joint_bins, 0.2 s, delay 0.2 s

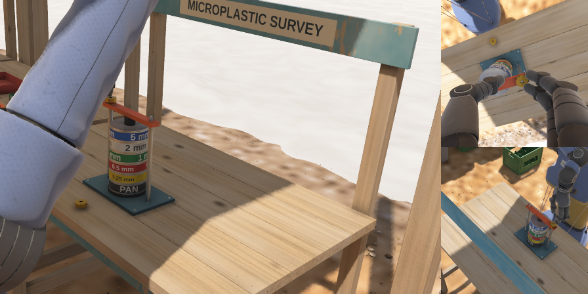R joints 141 -2 -111 90 -66 51 120, 646 223 293, 0 0 -100, 45 89 0, 39, tips 0 -31 177, 15 30 178, -15 30 178. Torso joints 466. Base. Camera -196 -837 652, 74 58 -36, 64 -76 9

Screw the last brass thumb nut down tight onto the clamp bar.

131 132 128 138 135 127 93 65 128 128 128 128 128 128 128 128 128 128 128 128 128
